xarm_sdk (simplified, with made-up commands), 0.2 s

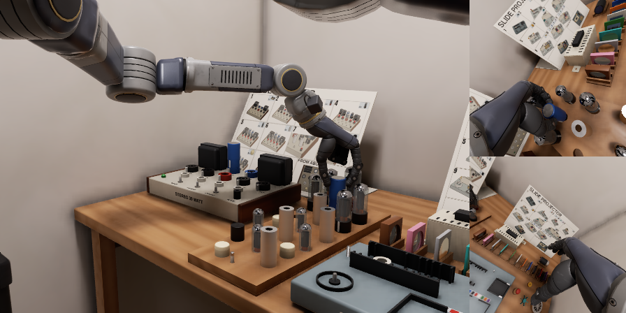R 482 -313 332, 0 0 -100, 100 0 0, 96, tips 15 -12 123, 21 106 124, 4 106 125, -13 107 122, -28 104 102. L 642 94 96, 0 0 -100, -79 62 0, 28, tips 15 -24 124, 23 -67 125, 6 -67 125, -10 -40 60, -21 -41 54. Base. Camera -147 -355 342, 71 67 -22, 69 -73 0
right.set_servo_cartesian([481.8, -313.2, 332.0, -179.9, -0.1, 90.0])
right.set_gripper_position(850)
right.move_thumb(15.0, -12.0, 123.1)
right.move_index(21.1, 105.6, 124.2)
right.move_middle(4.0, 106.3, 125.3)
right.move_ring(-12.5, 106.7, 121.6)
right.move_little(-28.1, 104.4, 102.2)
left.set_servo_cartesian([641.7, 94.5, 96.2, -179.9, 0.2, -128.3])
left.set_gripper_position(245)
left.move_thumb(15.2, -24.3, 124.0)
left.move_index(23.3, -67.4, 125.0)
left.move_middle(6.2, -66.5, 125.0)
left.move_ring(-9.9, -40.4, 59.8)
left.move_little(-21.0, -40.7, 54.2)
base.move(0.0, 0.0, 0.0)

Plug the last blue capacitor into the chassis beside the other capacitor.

right.set_servo_cartesian([481.6, -313.2, 331.9, -179.9, -0.2, 90.0])
left.set_servo_cartesian([641.5, 95.4, 131.5, -180.0, 0.2, -128.2])
left.set_gripper_position(115)
left.move_thumb(15.2, -34.3, 122.0)
left.move_index(23.3, -62.4, 124.0)
left.move_middle(6.1, -61.5, 123.9)
left.move_ring(-9.9, -41.4, 57.6)
left.move_little(-21.0, -40.7, 52.2)
base.move(-0.1, 0.0, 0.0)
